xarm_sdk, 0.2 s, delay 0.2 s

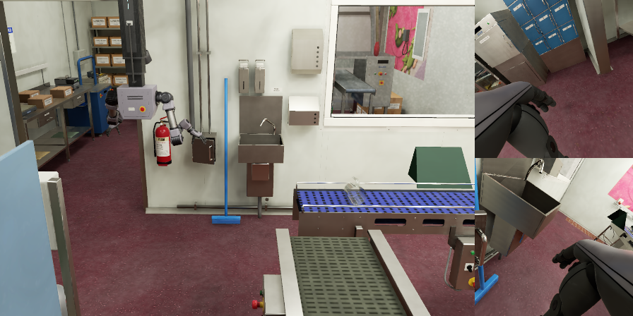R 320 -439 958, 8 -5 -100, 1 -100 5, 96, tips 15 -12 123, 26 105 124, 5 106 125, -16 106 122, -40 102 103. L 583 421 958, 10 3 -99, 39 -92 1, 96, tips 15 9 124, 26 -102 126, 5 -103 125, -16 -102 122, -39 -99 105. Base. Camera -3419 -902 2116, 94 3 -33, 3 -100 0
right.set_servo_cartesian([319.8, -438.8, 957.8, 177.0, -4.4, 0.6])
right.set_gripper_position(850)
right.move_thumb(15.0, -12.0, 123.1)
right.move_index(25.9, 105.4, 124.4)
right.move_middle(5.0, 106.3, 125.3)
right.move_ring(-16.1, 106.2, 121.8)
right.move_little(-39.7, 102.0, 103.2)
left.set_servo_cartesian([582.6, 420.7, 958.4, 179.4, -5.8, 23.1])
left.set_gripper_position(850)
left.move_thumb(15.1, 9.0, 124.0)
left.move_index(25.6, -101.9, 125.5)
left.move_middle(5.0, -102.5, 125.3)
left.move_ring(-15.8, -102.5, 121.7)
left.move_little(-39.1, -99.1, 104.5)
base.move(0.0, 0.0, 0.0)

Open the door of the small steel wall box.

right.set_servo_cartesian([319.4, -438.9, 957.7, 177.0, -4.4, 0.6])
left.set_servo_cartesian([571.9, 410.5, 959.8, 178.6, -19.6, 21.4])
left.set_gripper_position(568)
left.move_thumb(15.2, -8.4, 124.4)
left.move_index(23.9, -84.6, 125.7)
left.move_middle(5.0, -84.8, 125.3)
left.move_ring(-14.2, -84.9, 121.7)
left.move_little(-37.1, -88.9, 108.6)
